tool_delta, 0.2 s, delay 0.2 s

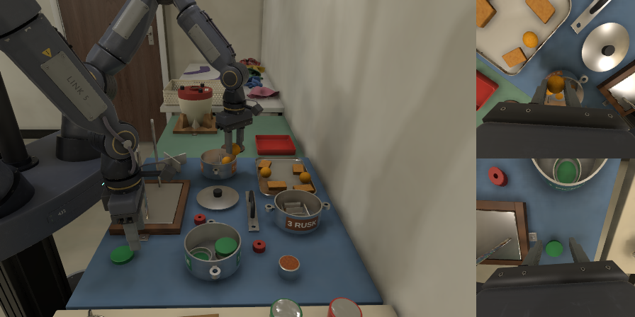R -209 436 502, 5 100 1, 16 0 -99, 54. L -8 400 868, 0 100 0, -74 0 -67, 32. Base. Camera 502, 1 45 89, 100 -1 0

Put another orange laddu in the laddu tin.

R457493506500501500500 L479520509499500502498 B500500500
